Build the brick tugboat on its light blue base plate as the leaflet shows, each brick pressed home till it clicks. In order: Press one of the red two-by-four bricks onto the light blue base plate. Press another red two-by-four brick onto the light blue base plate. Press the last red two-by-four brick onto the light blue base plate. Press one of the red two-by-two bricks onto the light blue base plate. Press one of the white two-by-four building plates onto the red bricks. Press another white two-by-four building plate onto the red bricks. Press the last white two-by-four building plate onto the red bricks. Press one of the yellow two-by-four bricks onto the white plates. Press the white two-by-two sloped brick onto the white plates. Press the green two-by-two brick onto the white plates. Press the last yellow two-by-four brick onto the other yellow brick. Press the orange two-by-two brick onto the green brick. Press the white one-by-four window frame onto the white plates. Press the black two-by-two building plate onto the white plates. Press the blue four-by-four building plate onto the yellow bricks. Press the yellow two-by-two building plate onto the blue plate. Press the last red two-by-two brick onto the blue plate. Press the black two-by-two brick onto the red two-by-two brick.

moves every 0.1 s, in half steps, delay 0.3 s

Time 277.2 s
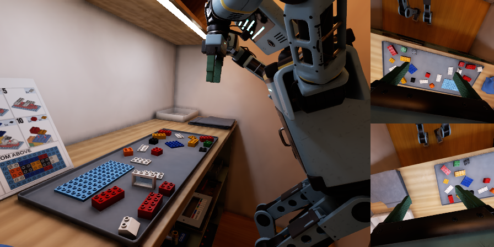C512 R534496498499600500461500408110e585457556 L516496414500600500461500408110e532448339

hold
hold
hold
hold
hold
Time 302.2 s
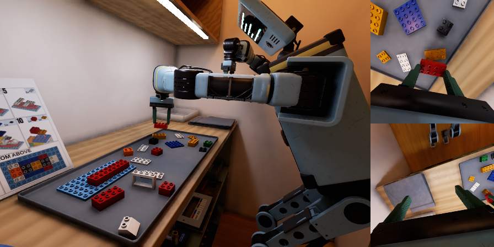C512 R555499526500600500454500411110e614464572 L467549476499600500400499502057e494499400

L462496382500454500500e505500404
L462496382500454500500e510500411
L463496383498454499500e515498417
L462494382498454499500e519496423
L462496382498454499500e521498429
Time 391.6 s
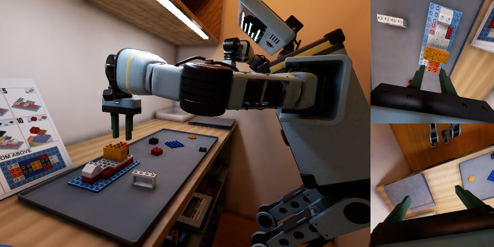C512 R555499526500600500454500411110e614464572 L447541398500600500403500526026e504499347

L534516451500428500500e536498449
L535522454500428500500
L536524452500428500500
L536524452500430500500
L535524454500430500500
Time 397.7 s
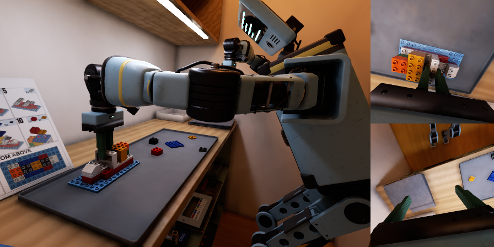C512 R555499526500600500454500411110e614464572 L439552382500600500466500406015e506502343

L500500500
hold
hold
L500496500
L500488500
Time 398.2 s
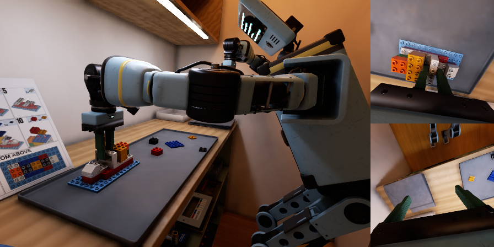C512 R555499526500600500454500411110e614464572 L439552382500600500466500406023e506502343

L502470501
L508450506500498500508e503478497
L530440524
L557446544500498500500
L579476561500498500500
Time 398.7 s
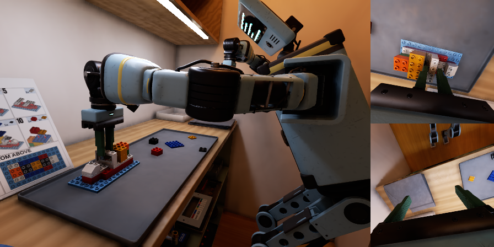C512 R555499526500600500454500411110e614464572 L439548383500600500466500406023e506500343

L593506570500496500500
L599522575
L599524575501496498500e503502497
L601526576501494498500
L601524576
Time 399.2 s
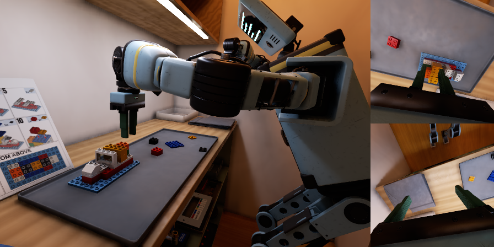C512 R555499526500600500454500411110e614464572 L459541397499600500469500405031e509499339

L601524576501496498500
L601522576501496498500
L601524576501496498500e472508547
L598524576501496498500e469506555
L593524572501496498500e468510569
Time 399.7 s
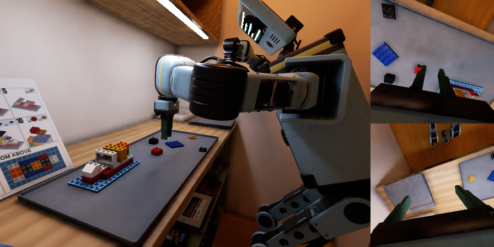C512 R555499526500600500454500411110e614464572 L486547417499600500473500404031e506501344

L588524566
L574530555501498498500
L559536542501498498500
L536540526
L516538513
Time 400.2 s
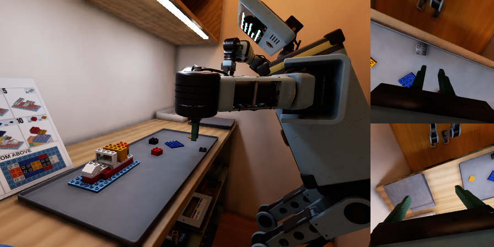C512 R555499526500600500454500411110e614464572 L512553435499600500476500403031e498505361

L506524505
L502508501500498500500
hold
L500500500500500500500
hold
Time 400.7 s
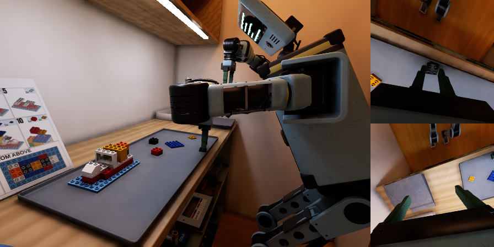C512 R555499526500600500454500411110e614464572 L519562440500600500477500403031e497509366

hold
L493502499500498500500
L488506498500496500500
L492510501500496500500
L497512500
L500512500
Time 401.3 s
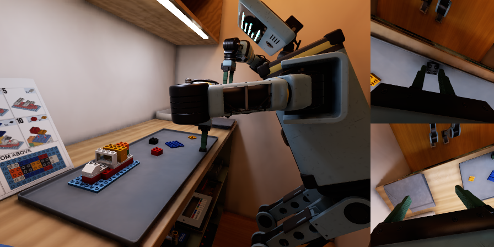C512 R555499526500600500454500411110e614464572 L517563440500600500479500402031e497510366

L500508500
L500504500
L500502500500500500484
hold
hold
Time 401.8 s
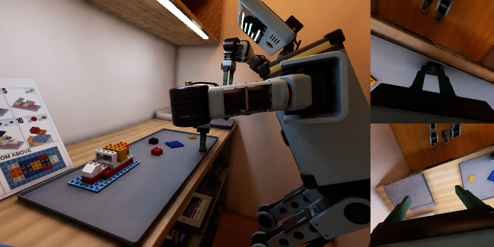C512 R555499526500600500454500411110e614464572 L517565441500600500479500402030e497511366

hold
L501498498
L498478496
L491454492500506500500e499470492
L469440478500520500500e505462468
L445436456500532500500e515462446
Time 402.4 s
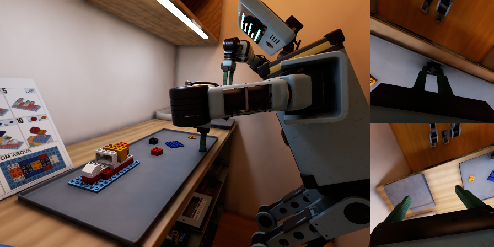C512 R555499526500600500454500411110e614464572 L517563440500600500479500402025e497510365

L426452438498544499500e525472428
L414470428498554499500e532482425
L409478424500556500500e534486432
L409478424500558500500
L408478423499558502500
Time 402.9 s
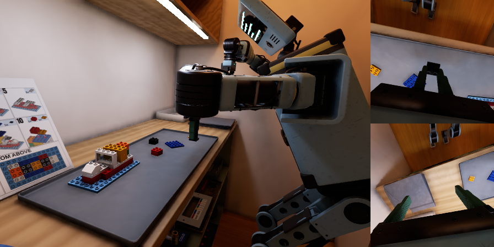C512 R555499526500600500454500411110e614464572 L501549427500600500448500415025e502501350

L406478425499558502500
L409480424499558502500
L409480424500558500500
L408480426499558502500e505488494
L406478425499558502500
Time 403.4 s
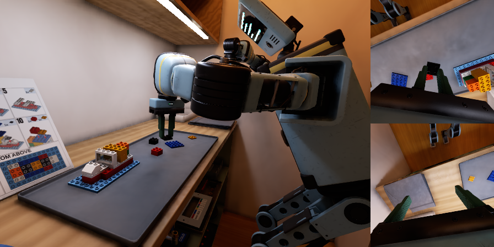C512 R555499526500600500454500411110e614464572 L476543407500600501411501454025e510500338

L406478425499558502500
L409482424497558500500
L414490431499554502500
L422504437499550502500
L444532455499536502500
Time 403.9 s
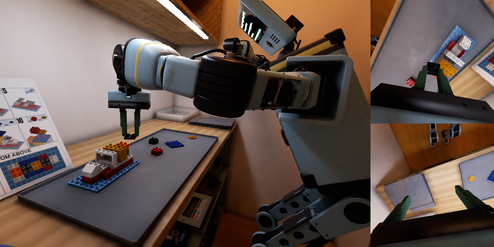C512 R555499526500600500454500411110e614464572 L450537386501600501400501506025e509498339

L466554475499522502500
L483556489
L494544498499504502500e501506498
L499524502
L500506500
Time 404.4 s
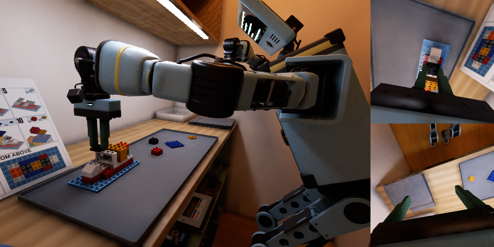C512 R555499526500600500454500411110e614464572 L437546376500600501406500534025e507500343

hold
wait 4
L500502503
L503506505
L504508508
L503508505
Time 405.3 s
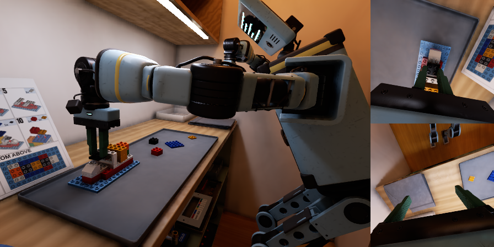C512 R555499526500600500454500411110e614464572 L437549376500600500406500535025e507500342

L502506507
L502506504
L500508503
L500510500
L500508500
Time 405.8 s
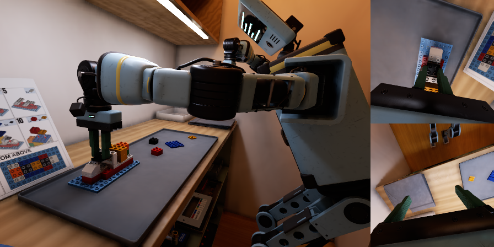C512 R555499526500600500454500411110e614464572 L438551378500600500406500535025e507501342

L500506497
L498506496
L498506496
L500508500
L500510500
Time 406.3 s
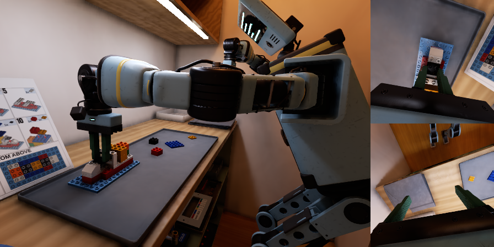C512 R555499526500600500454500411110e614464572 L438553377500600500406500535025e507502342

L500510500
L500510500
L500510500
L500510500
L500514500
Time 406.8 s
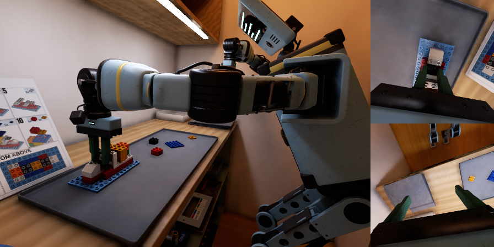C512 R555499526500600500454500411110e614464572 L438556377500600500406500535025e507502342

L500520500
L500522500
L500524500
L500528500
L500530500
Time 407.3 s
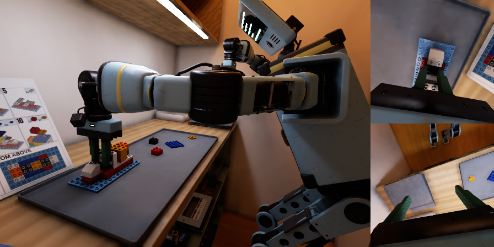C512 R556499526500600500454500411110e614464572 L438557377499600501406499535025e507503342

L496504499500500500500
L498504499
hold
hold
hold
hold
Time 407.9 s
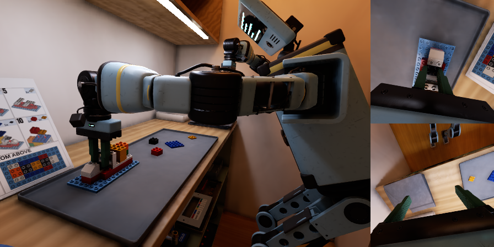C512 R555499526500600500454500411110e614464572 L437557377499600501406499535025e507503342

L503502500500500497500
L503500500500500497510
L503500500498500499506
hold
hold
hold
